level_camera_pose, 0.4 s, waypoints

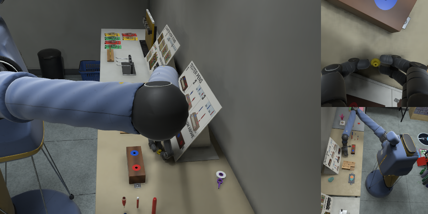R 51 794 861, -1 100 0, -50 0 87, 23, tips 0 -23 158, 15 22 160, -15 22 160. Base. Camera 797, 4 55 84, 100 -7 0
R513698465499600500450500587023t500500500i500500500m500500500 B500500500

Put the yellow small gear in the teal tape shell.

R513699465500600500450500587015t500505500i500495500m500496500
